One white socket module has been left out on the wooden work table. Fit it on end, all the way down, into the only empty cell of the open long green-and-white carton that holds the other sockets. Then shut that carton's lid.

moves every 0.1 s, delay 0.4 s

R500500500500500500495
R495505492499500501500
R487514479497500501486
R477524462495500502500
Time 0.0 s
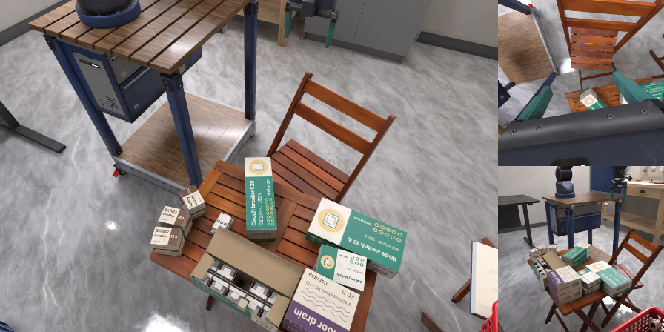C553 R542615449500600500590500456110e461464474

R469532450493500503491
R464537443492500504500
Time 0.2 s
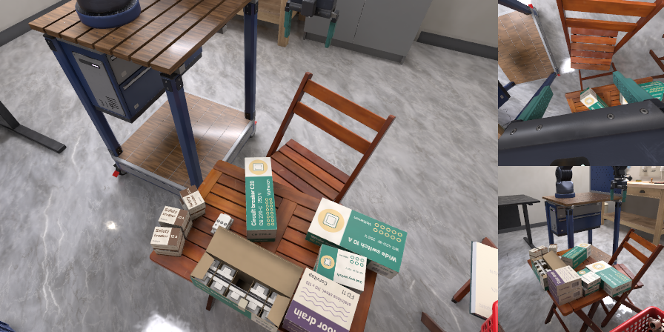C553 R542615449500600500590500456109e461464474

R462539440492500504491
R462539439491500504500
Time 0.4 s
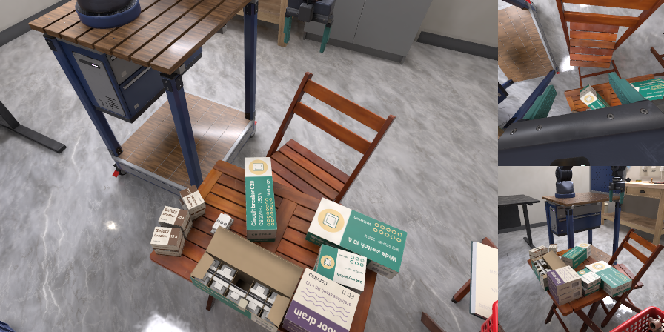C553 R539618444499600498590500456096e462464473

R462539439491500504491
R462539439491500505500
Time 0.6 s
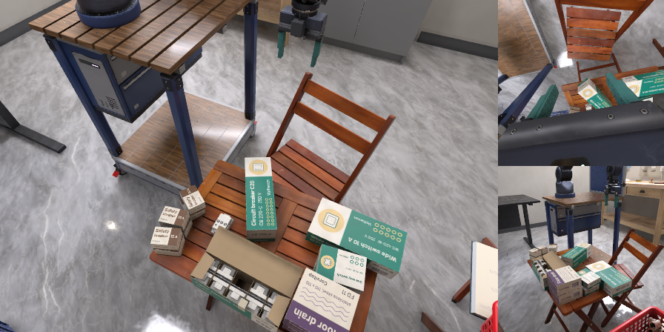C553 R533625434497600493590500456087e464467470

R462539438491500505491
R463539439491500504500
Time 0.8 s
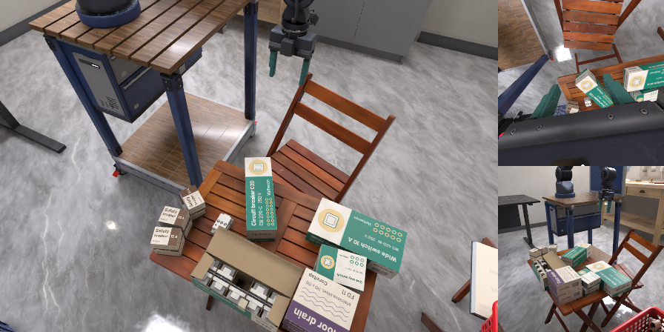C553 R526632422494599488590500456078e467470467

R462538439491500504493
R463538440491500504500
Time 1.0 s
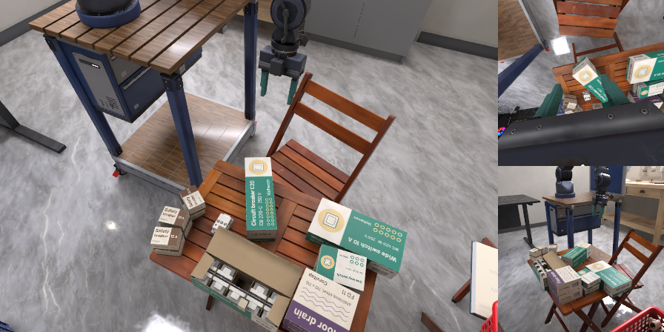C553 R519640410492598482590500456069e471475464

R465538443492500504495
R469538448493500503500
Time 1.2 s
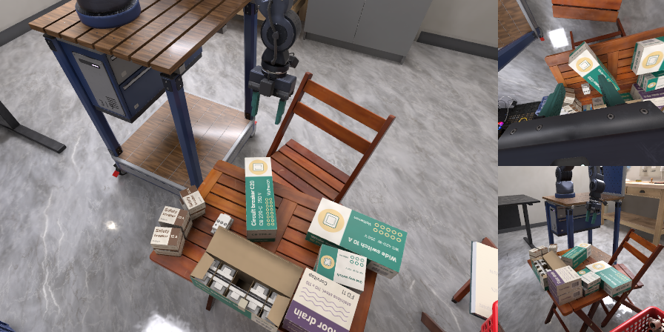C553 R512647398488597477590500456060e475481460

R472538454494500502500
R478534462
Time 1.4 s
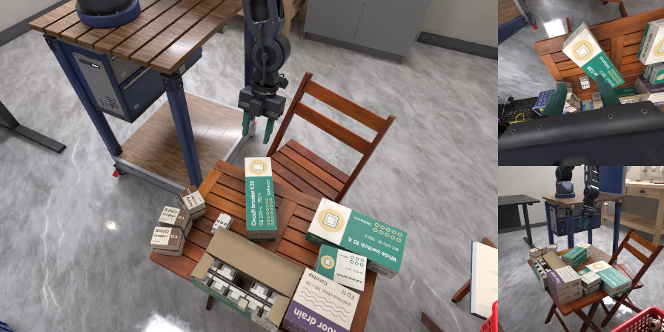C553 R504655387486595472590500456053e480488456

R482528470497500501500
R489518480
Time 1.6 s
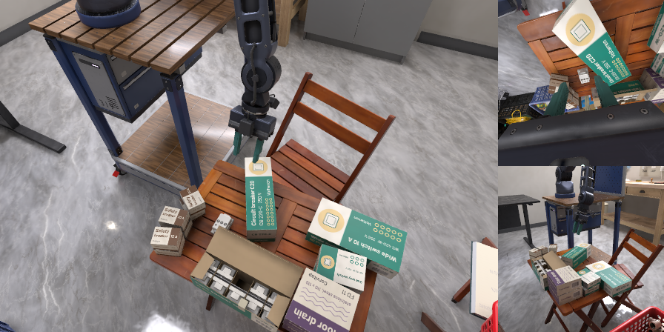C553 R498662376483593467590501456048e485496453

R495509492498499501497
R499502497499499500497
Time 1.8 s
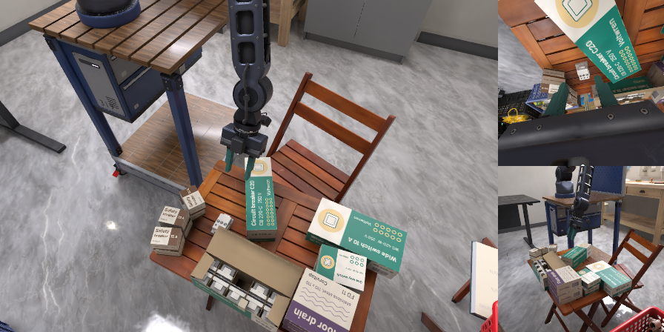C553 R494668369482592465590500456048e488504449

hold
hold
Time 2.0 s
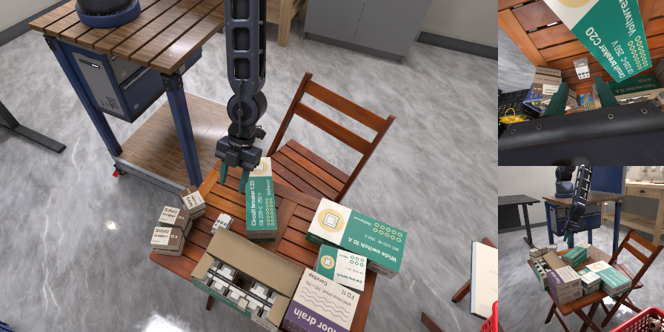C553 R490675362482591463590500456048e490510444

hold
hold
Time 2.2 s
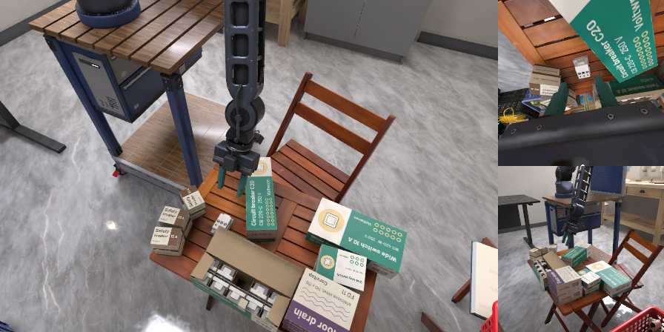C553 R489676361482591462590500457048e491513443

R499511499
R498522497
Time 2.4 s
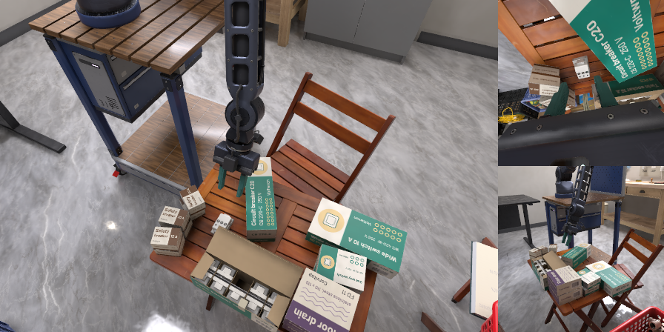C553 R489676361482591462590500457045e491513444

R496532493
R495534490
R495534488
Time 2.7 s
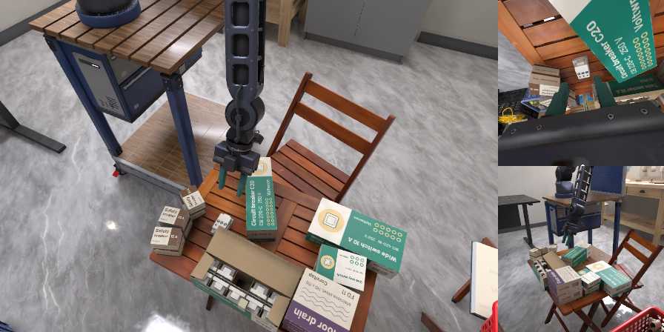C553 R489676361482591462590500457045e491513444

R495531489
R495524490
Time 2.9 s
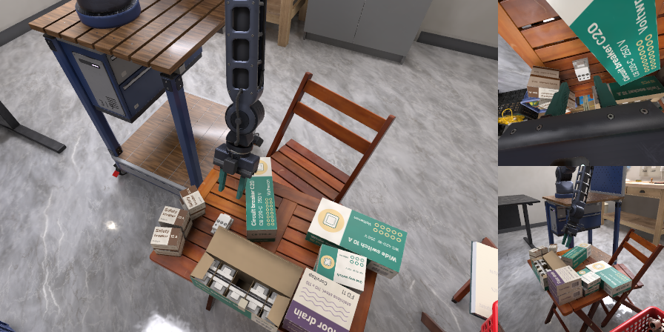C553 R489680360482591462590500457045e492517443

R496518493
R498512494
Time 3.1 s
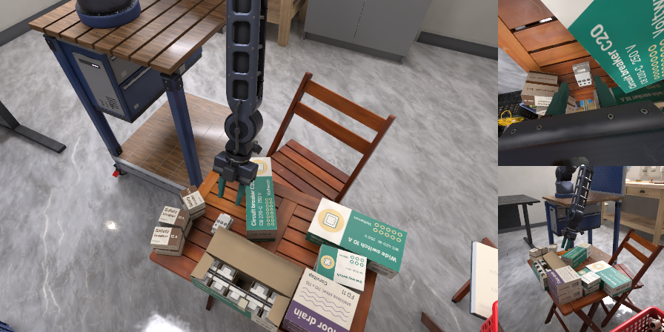C553 R488686358482591462590500456045e494523440

R499509496
R499505498
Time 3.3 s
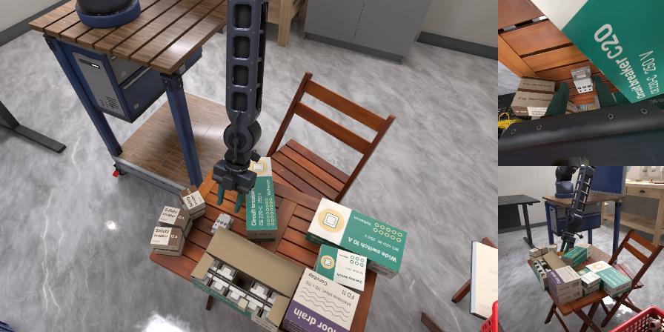C553 R487692356482591462590500457045e494529437

hold
R500500500
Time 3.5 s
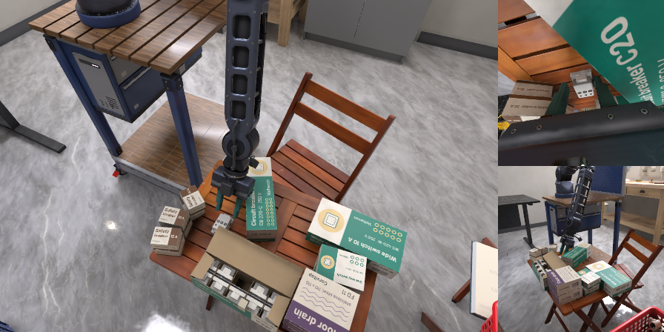C553 R486696354482591462590500457045e495532436

R500500500500501500460
R500500500500501500460
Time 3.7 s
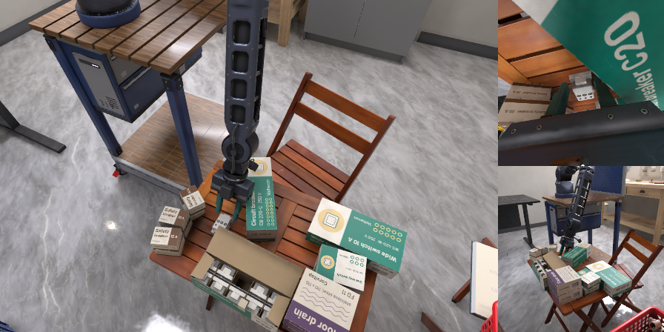C553 R486698354482591462590500457045e495534435

R500499500500500500460
hold
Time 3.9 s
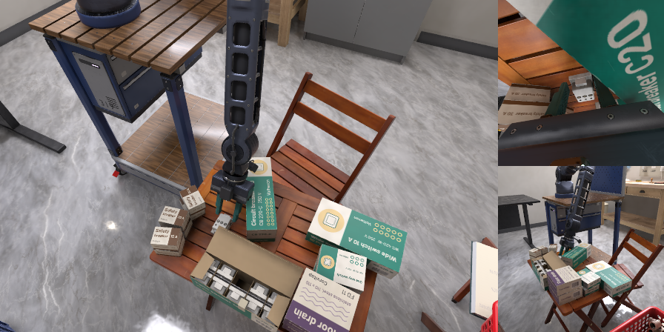C553 R486699353482591462590500457045e495535435

R500499500500500500463
R500500500
hold
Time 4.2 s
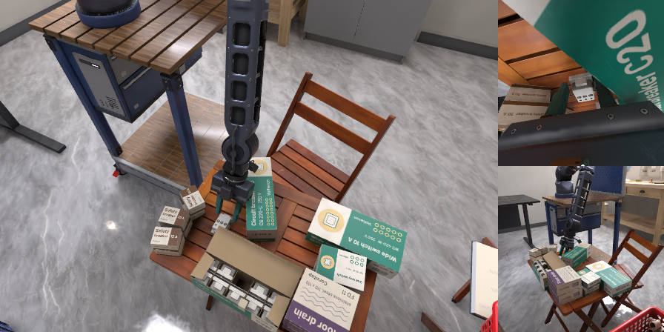C553 R486699353481591462590500456045e495535435

hold
hold
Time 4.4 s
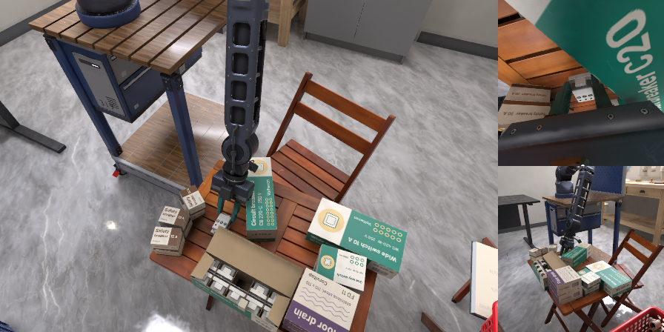C553 R486699353482591462590500456036e495535435

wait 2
R501492501e497492500
R501483503500499500500e496483502
R502468504500498501500e494470507
R502458505500496502500e492462512
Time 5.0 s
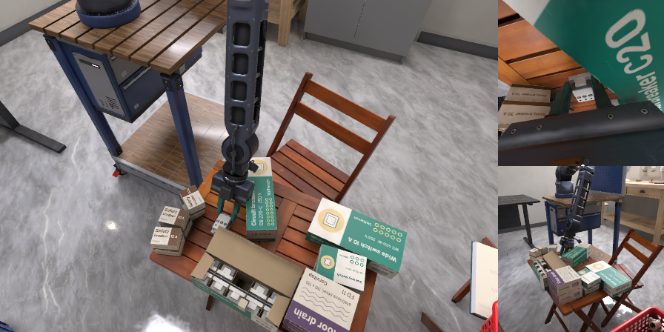C553 R486699353482591462590500456036e495535434

R504447503500493504500e490455515
R503445500500488507500e488456515
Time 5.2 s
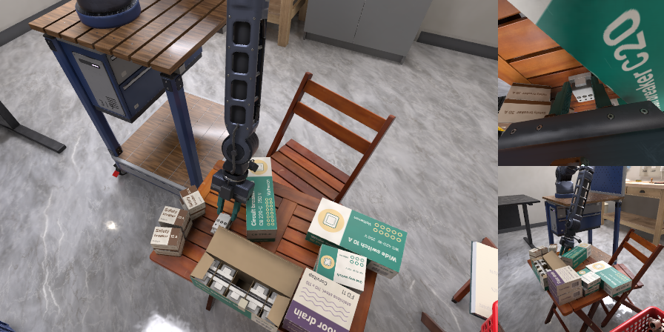C553 R486698354481591462590500456036e494534434

R504450493501480513500
R504459485501471518500
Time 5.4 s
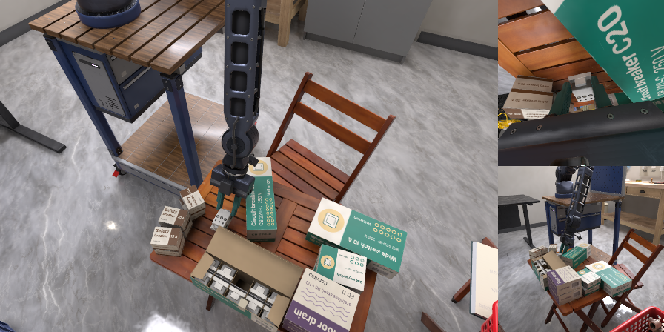C553 R486693354482591462590500457036e493529435

R505467478502464524500
R506471474502460527500
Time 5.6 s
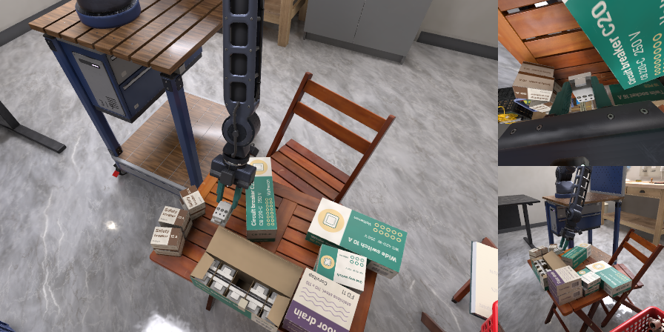C553 R487681355481590461593503463036e491521438

R507473472503458530500
R507474472504458531500
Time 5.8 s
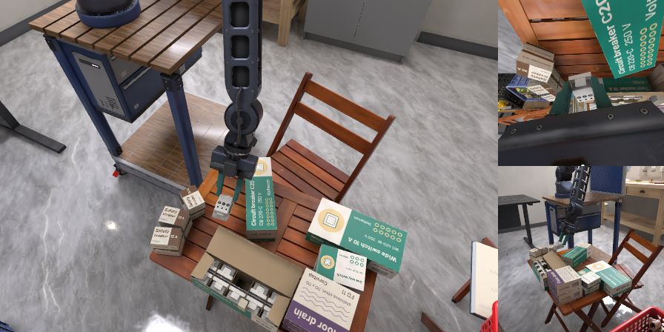C553 R488671354479588458597512477036e489513441

R507476472505460532500
R506479472505461533500
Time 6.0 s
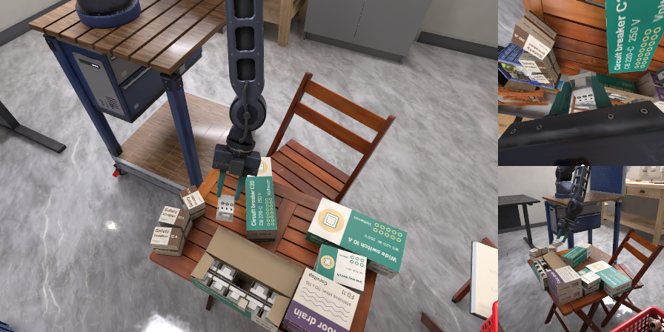C553 R489665349476585454596527502036e488510442

R507486472506462535500
R507493472506463536500
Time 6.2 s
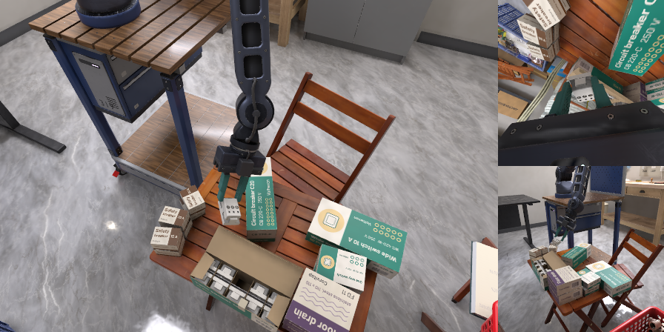C553 R490660344473581448584545528036e488509442

R506499471507465537500
R507502472508466538500
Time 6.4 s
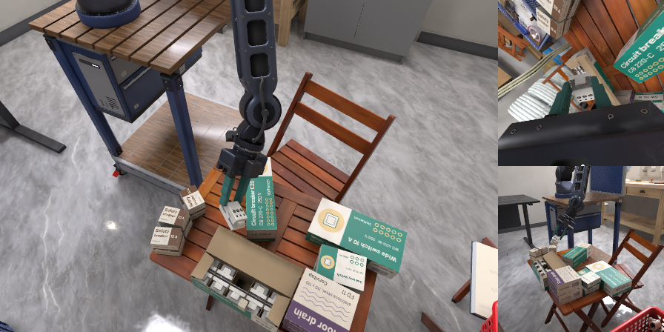C553 R491656338471577444563560550036e486508441

R507502472509467539500
R507503472509469540500
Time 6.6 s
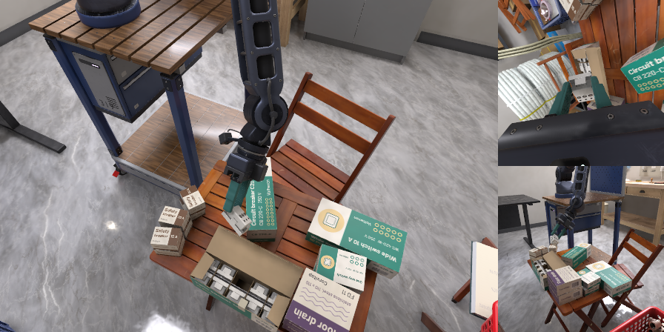C553 R493653333468572439533569565036e485509439

R507502472509470541500
R507504473510472541500
